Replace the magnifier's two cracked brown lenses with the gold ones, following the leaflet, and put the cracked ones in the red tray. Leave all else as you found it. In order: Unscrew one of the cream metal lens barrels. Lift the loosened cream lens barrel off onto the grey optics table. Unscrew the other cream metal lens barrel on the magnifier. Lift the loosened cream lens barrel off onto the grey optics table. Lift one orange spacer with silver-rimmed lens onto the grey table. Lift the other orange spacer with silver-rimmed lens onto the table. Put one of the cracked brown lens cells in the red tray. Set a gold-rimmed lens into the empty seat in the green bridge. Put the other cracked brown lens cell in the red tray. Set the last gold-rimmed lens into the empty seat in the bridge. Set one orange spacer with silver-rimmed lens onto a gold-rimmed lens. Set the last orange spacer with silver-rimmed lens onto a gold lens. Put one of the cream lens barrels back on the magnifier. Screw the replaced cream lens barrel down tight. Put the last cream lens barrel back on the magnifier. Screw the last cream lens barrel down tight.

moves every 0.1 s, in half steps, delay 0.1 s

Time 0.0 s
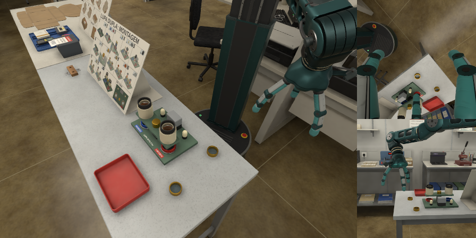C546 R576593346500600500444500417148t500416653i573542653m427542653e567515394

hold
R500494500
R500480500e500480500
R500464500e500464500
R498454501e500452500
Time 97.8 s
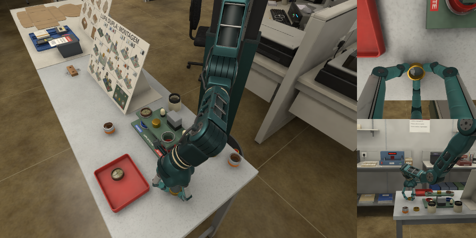C546 R499644314500600500599500511034t500474652i522512652m478513652e534586379

R500474500t500507497
R500452504
R498432511
R493420533500496500500
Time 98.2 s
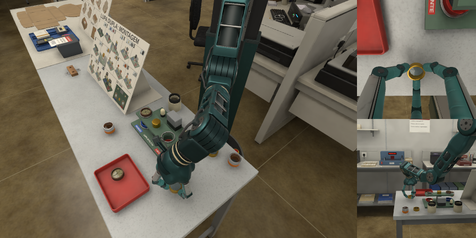C546 R499637314500600500599500511034t500474652i521512652m478513652e534587380

R489420556500494500500
R488440580500492500500
R484464596502490499500
R483482601502490499500
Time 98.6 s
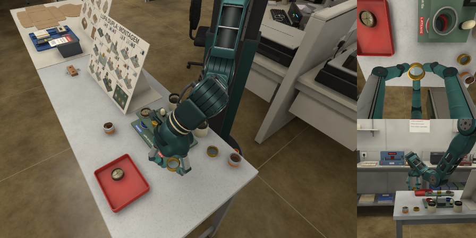C546 R497622328500600499599500516034t500474652i521512652m478513652e534593390

R484492596502490499500
R486498580502492499500
R489498560502494499500
R493498537
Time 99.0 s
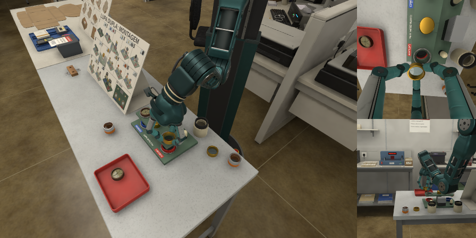C546 R494620347500600500598500522034t500474652i521512652m478513652e535598402

R496500517
R498500505
hold
R501500502500498500500
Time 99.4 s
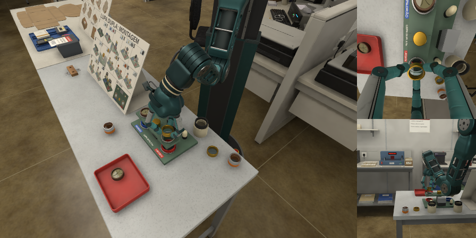C546 R493620351500600500597500523034t500474652i521512652m478513652e535598404

hold
R500500500
hold
hold
R500510500
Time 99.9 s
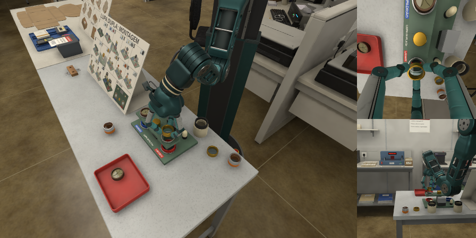C546 R493620351500600500597500524034t500474652i521512652m478513652e535598404

R501518502500502500500
R501524502
R500524500
R500520500
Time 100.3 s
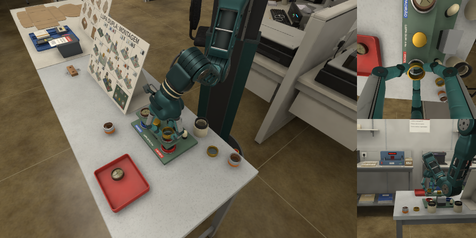C546 R493624351500600500597500523034t500474652i521512652m478513652e536599406

R500514500
R500508500
hold
hold
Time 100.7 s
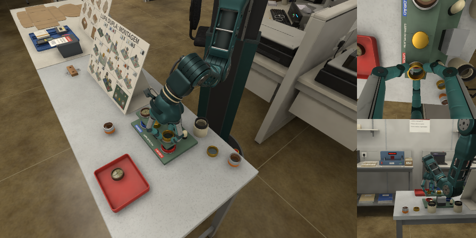C546 R493626351500600500597500523034t500474652i521512652m478513652e536599407

Rt500503499i495497498m505497498
Rt500499500i499500500m501500500
Ri501500500m499500500
Rt500499500i501501500m499501500
Rt500498500i502501500m498501500
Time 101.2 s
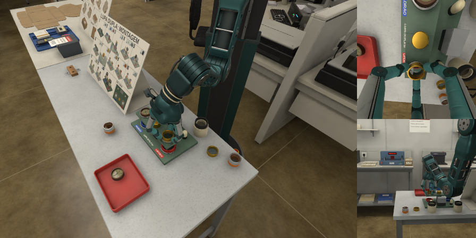C546 R493627351500600500597500523037t500473652i523513652m477513652e536599407

Ri502501500m498501500
Rt500498500
Rt500500499
R500494500t500496500i505503500m495503500
R500486500t500494500i507504500m494504500
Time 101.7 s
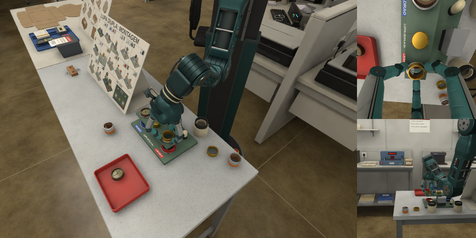C546 R493627351500600500597500523042t500471651i525514652m475515652e536599407

R499470503t500494501
R497454503t500496501m497502500
R488450513
R477456530500504500500
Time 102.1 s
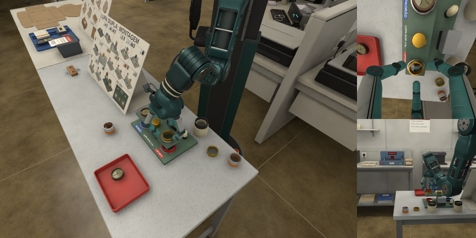C546 R492619351500600500597500523056t500464652i531518652m469518652e534598404

R464470551500506500500
R449486567500508500500
R442498576502510499500t500502500i498499500m502499500
R440502577502510499500t500505499i494496499m506497499
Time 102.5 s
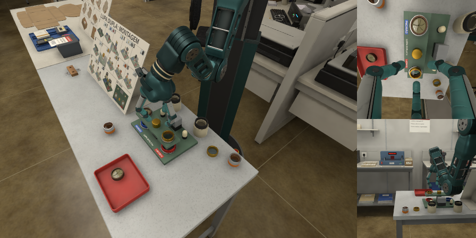C546 R483614363500600499598500518056t500464653i532518652m469518652e531599408

R447512568501508502500t500501500i499499500m501499500
R459526555501506502500t500505499i495497499m505497499
R473540536t500499500i501501500m499501500
R486550518501502502500
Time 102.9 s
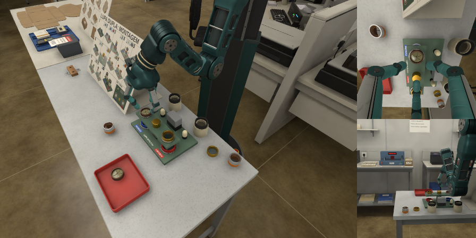C546 R473618377500600500599500512047t500468652i527516652m473516652e530600414

R496546506t500500501i499500500m500500501
R501534502t500505499i494497499m506497499
R500518500500500500500t500501500i500500501m500500501
R500506500t500504499i496498499m504497499
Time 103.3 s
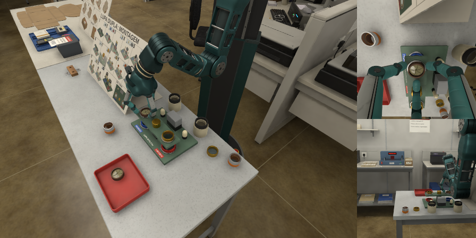C546 R472627378500600500599500512043t500470652i525515652m475515652e534601417

Rt500499501i501501501m499501501
R500500500t500501500i498499500m502499500
Rt500504501i497498501m503498501
Rm504498500
Rt500501500i499500500m501500500
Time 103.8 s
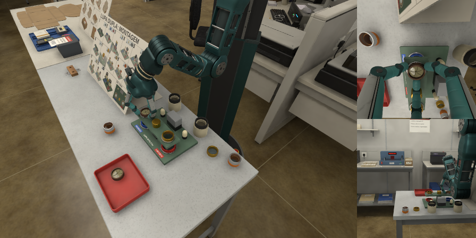C546 R472627378500600500599500512039t500472653i524514653m476514653e534601417

Rt500502499i495497498m505497498
Rt500505497i493496496m507496496
Ri493496497m507496497
Rt500506498i493496498m507496498
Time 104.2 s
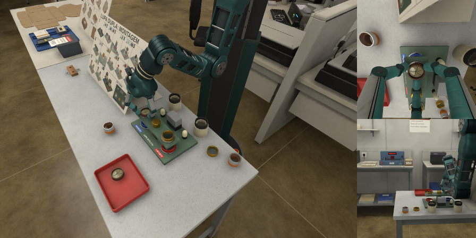C546 R472627378500600500599500512036t500473652i523513652m477513652e534601417

Ri493496498m507496498
Rt500507498i491495497m508495497
Ri490494496m510494496
R500500500t500508497i489494496m511494496
R500492500
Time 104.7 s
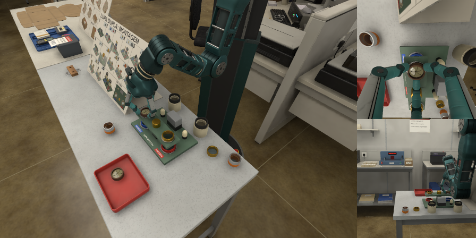C546 R472627378500600500599500512035t500473652i522513652m478513652e534601417

R499480498
R497462493
R497452482500496500500
R495462459500490500500
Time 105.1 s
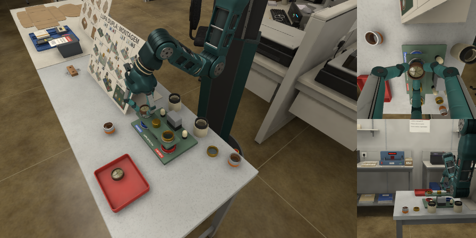C546 R471619377500600500599500513035t500473652i522513652m478513652e530600414

R492480435500484500500
R488496414500480500500
R486508403500478500500
R486512398500478500500
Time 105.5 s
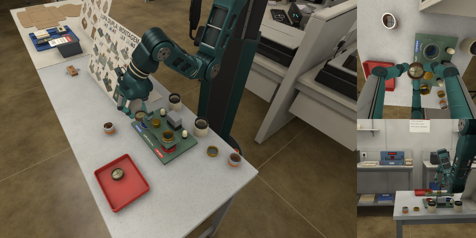C546 R469618359500600501596500527035t500473652i522513652m478513652e524596404

R486514398500476500500
R486514398498476501500
R486512398498476501500
R487512396497476499500
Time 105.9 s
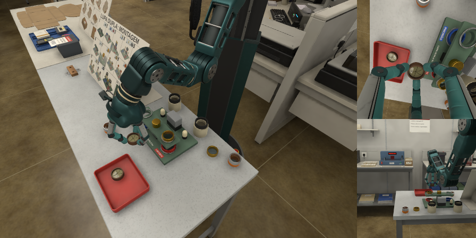C546 R466621337500600501590499544035t500473652i522513652m478513652e519589392

R487516400498478501500
R488526414496480501500
R490534435496484501500
R494536462498490501500
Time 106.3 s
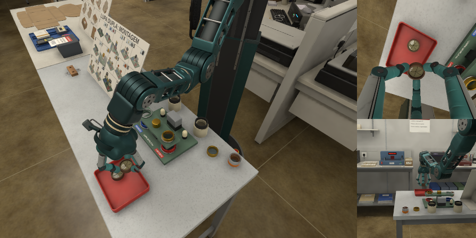C546 R464626319500600501583499556035t500473652i522513652m478513652e515581382

R497532482
R499522496
hold
R500502500498500501500
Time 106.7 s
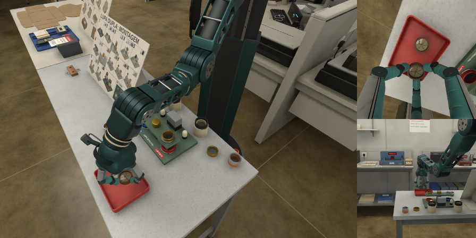C546 R464631316500600501582499558035t500473652i522513652m478513652e515580381

hold
hold
hold
R499508503
R499518503
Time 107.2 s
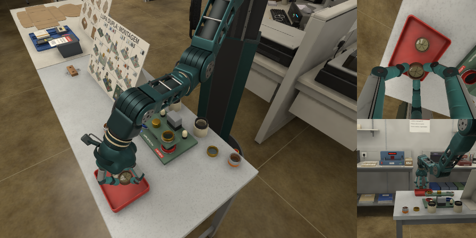C546 R463631316500600500581500558035t500473652i522513652m478513652e515581381

R499532503
R500542500
R500544500i490493495m510493496
R499536498i490493495m510493496
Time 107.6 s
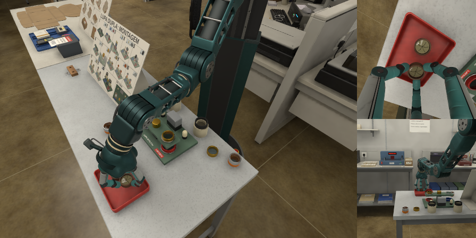C546 R463639316500600500581500558035t500473652i522513652m478513652e515581381

R500524500i490493495m510493496
R500512500t500506498i493495497m507495497
R500506500t500502499i498498499m503498499
Rt500499500i501500500m499500500
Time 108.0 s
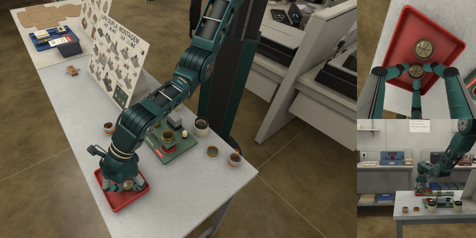C546 R463643316500600500581500558035t500473652i522513652m478513652e515581381

Rt500499500m499501500
Rt500498500i501501500m498501500
Rt500498500i502501500m498501500
hold
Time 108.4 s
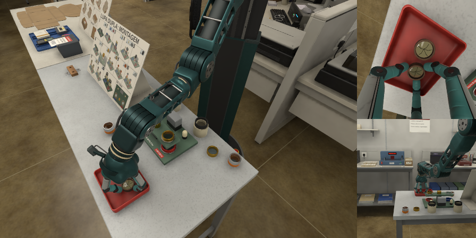C546 R463643316500600500582500558039t500471652i524514652m476514652e515581381

Rt500500499
Rt500501500
Rm499501500
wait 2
R500490500
R500478500t500498500i502501500m498501500
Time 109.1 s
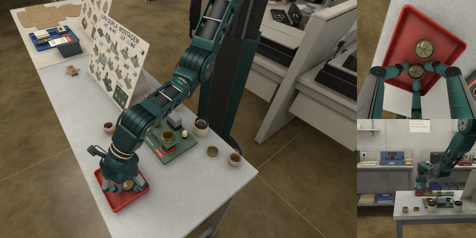C546 R463643316500600500582500558042t500471652i525514652m475515652e515581381

R503458501t500493500i506504500m494503500
R507442502500502500500
R524436501500508500500i505503500
R546440502500516500500m498501500
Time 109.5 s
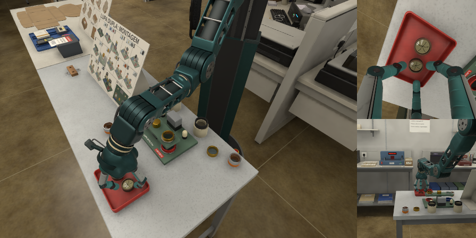C546 R464633317500600500582501557054t500465652i530517652m470517652e516582382

R572458502502524499500t500499500
R591478501502530499500
R600492502502534499500
R602500503502536499500
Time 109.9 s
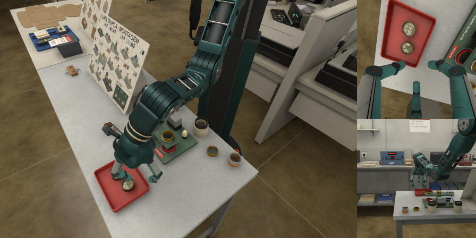C546 R481625317499600499592501540057t500463652i532518652m469518652e526586382

R602502503502536499500
R602504503502534499500
R600504504501534497500
R596504504499532498500
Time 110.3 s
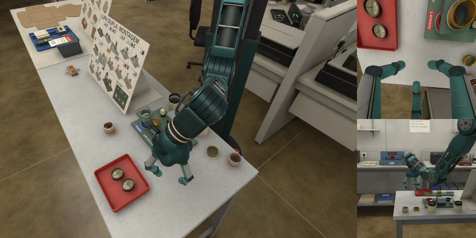C546 R503626318499600500599501515057t500463652i532518652m469518652e537588382

R581502503500528500500
R565502502502522499500
R543500500502514499500
R526500501502508499500
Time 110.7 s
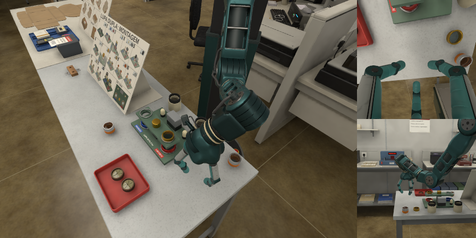C546 R520626319499600500600501495057t500463652i532518652m469518652e543588381

R513500499501504497500
hold
hold
R498500501500500500500
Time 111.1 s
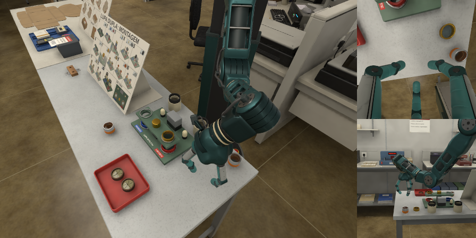C546 R521626319500600500600500493057t500463652i532518652m469518652e544588380

hold
hold
B496500500
B484500500
B468500500
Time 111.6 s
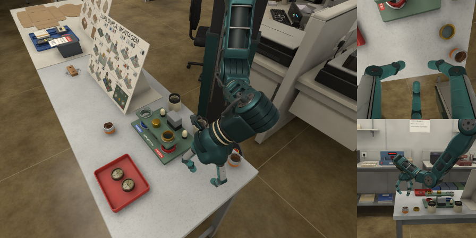C546 R522627320500600500600500493057t500463652i532518652m469518652e545588383

B455500499
B449500498
B451500498
B459500499
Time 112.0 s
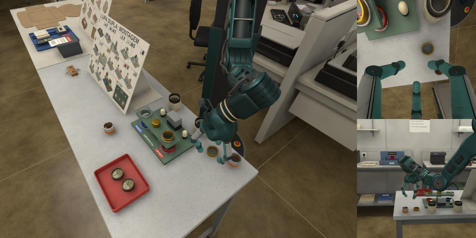C546 R530625341500600500600500493057t500463652i532518652m469518652e552588402

B473500500
B489500500
hold
hold
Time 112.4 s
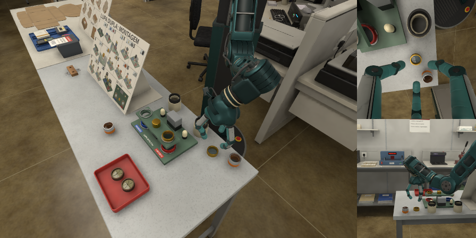C546 R532626347500600500600500493057t500463652i532518652m469518652e554588409

hold
hold
R501498504 B500500500
R500508500t500502500i497499500m503499500
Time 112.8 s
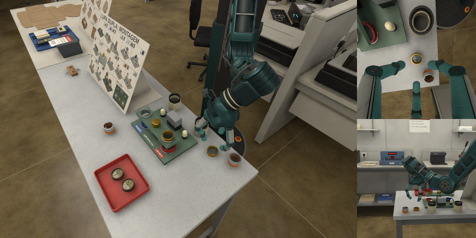C546 R532626347500600500600500493057t500463652i532518652m469518652e554588409

R499522498t500505499i493496498m507496498
R499542498t500501500i498499500m502499500
R500556500i502501501m498501501
R500560500t500498501
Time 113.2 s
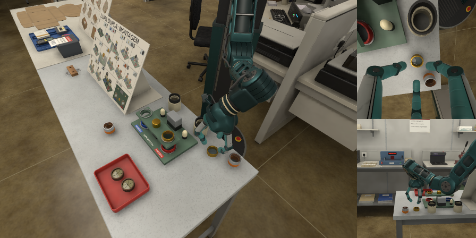C546 R532634347500600500600500493051t500465652i529517652m472516652e554589410

R501556502t500501501i498499501m501499501
R501542502t500504500i496498500m503498500
R500526500i495497498m505497498
R499510498t500502500i498499500m502499500
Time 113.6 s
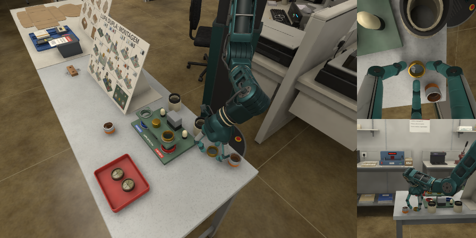C546 R532644347500600500600500493046t500468652i527516652m473516652e554590411

Rt500502499i497498499m503498499
Rt500505498i493496498m507496498
Rt500504500i497498500m503498500
Ri498499501m502499501
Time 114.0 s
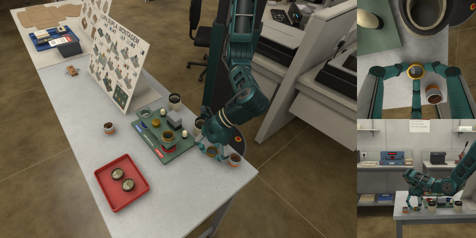C546 R532644347500600500600500493038t500471651i523513651m478513651e554590411

Rt500499501i500500501m499500501
Rt500502499i495497498m504498498
Rt500506497i491495495m508495496
Ri491495496m509495496
Rt500508498i491495497m509495497
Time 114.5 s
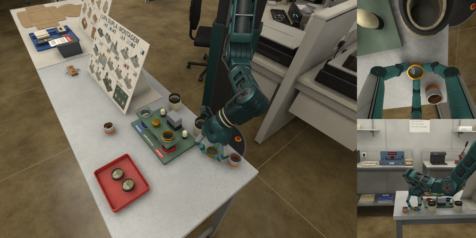C546 R532644347500600500600500493035t500472652i522513651m479512651e554590411

hold
hold
R500500500
hold
R500494500
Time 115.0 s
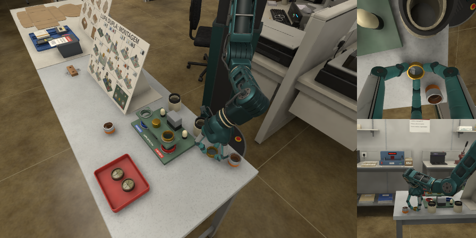C546 R532644347500600500600500493035t500472652i522513652m479512651e554590411

R500484500
R496464501
R491442504
R479426512500502500500
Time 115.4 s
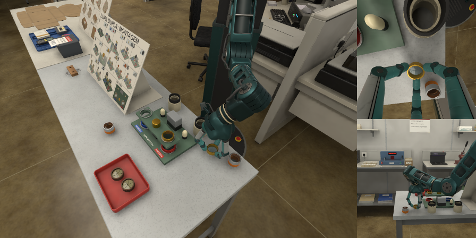C546 R531636347500600500600500493035t500472652i522513652m479512651e554590411

R459418522500506500500
R438426533502508499500
R422444541502508499500
R412462545500510500500
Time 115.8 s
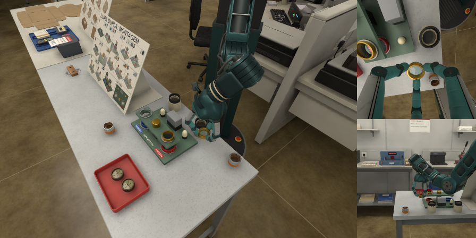C546 R519621354500600500599500488035t500472652i522513652m479512651e548589411

R407474549500510500500
R406482550502510499500
R404484550501512502500
R406484550501512502500
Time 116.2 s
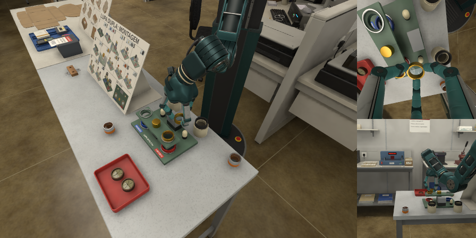C546 R498616364500600500598499480035t500472652i522513652m479512651e539589414

R406486550501510502500
R409490548501510502500
R414494544500510500500
R432508535500508500500
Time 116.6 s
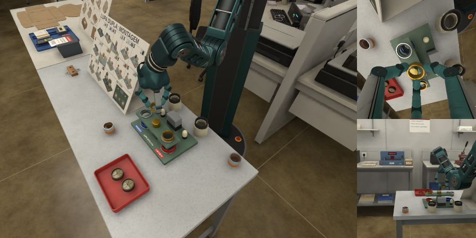C546 R478614375501600500596499472035t500472652i522513652m479512651e529587417

R456526524
R479530512501502502500
R493520505
R498510501
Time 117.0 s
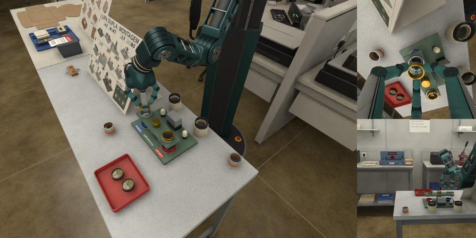C546 R472619378500600500595500470035t500472652i522513652m479512651e527588419

R500504500
hold
R500500500
hold
hold
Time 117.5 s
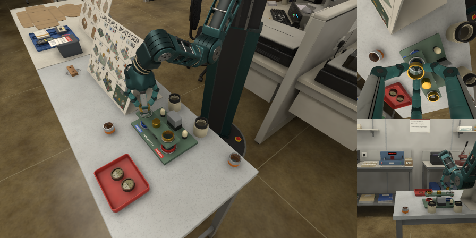C546 R471620378500600500595500470035t500472652i522513652m479512651e527588419

R503508501t500508497i492494497m508494497
R503518501i492494497m508494497
R502526499i492494497m508494497
R502526499t500506497i493495497m506495497
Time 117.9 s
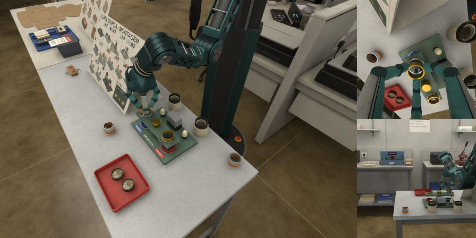C546 R472623378500600500595500470035t500472652i522513652m479512652e528589420

R502520499t500505498i495495498m504496498
R500514500i495495498m504496498
Ri495495498m504496498
Ri495495498m505496498
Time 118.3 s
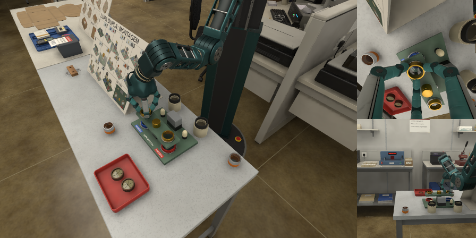C546 R472626378500600500595500470035t500472652i522513652m479512652e529589421

Ri495495497m505495497
R500502500t500506498i494495497m506495497
Ri494495497m506495497
Ri493494498m506495498
Rt500503499i497497499m503497499
